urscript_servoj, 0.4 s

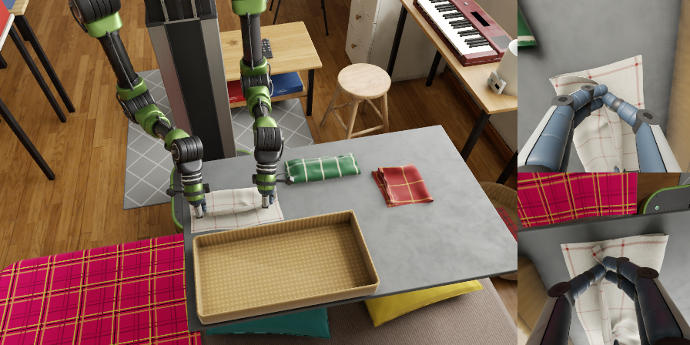R joints -29 3 104 -20 -71 -149, 520 -31 26, 0 0 -100, -100 2 0, 0, tips 0 -7 145, 12 7 146, -12 8 146. L joints -2 -3 110 10 -68 164, 524 189 27, -1 0 -100, 96 -29 -1, 0, tips 0 6 144, 12 -3 145, -12 -7 147. Torso joints 606. Base. Camera 1279 95 1115, -63 6 -78, 16 99 -5
servoj([-0.5034, 0.0517, 1.8072, -0.3559, -1.2317, -2.6065]) # right
rq_move(255) # right
set_thumb([0.000, -0.007, 0.145]) # right
set_index([0.012, 0.007, 0.146]) # right
set_middle([-0.012, 0.008, 0.146]) # right
servoj([-0.0328, -0.0542, 1.9272, 0.1821, -1.1818, 2.8683]) # left
rq_move(255) # left
set_thumb([0.000, 0.006, 0.144]) # left
set_index([0.012, -0.003, 0.145]) # left
set_middle([-0.012, -0.007, 0.147]) # left
set_torso([0.606])
set_base([0.000, 0.000, 0.0000])

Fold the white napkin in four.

servoj([-0.5046, 0.0496, 1.8058, -0.3585, -1.2256, -2.6036]) # right
rq_move(220) # right
set_thumb([0.000, -0.018, 0.145]) # right
set_index([0.012, 0.016, 0.147]) # right
set_middle([-0.012, 0.016, 0.147]) # right
servoj([-0.0329, -0.0569, 1.9274, 0.1825, -1.1766, 2.8669]) # left
rq_move(221) # left
set_thumb([0.000, 0.018, 0.146]) # left
set_index([0.012, -0.016, 0.147]) # left
set_middle([-0.012, -0.017, 0.147]) # left
set_base([0.000, 0.000, -0.0001])
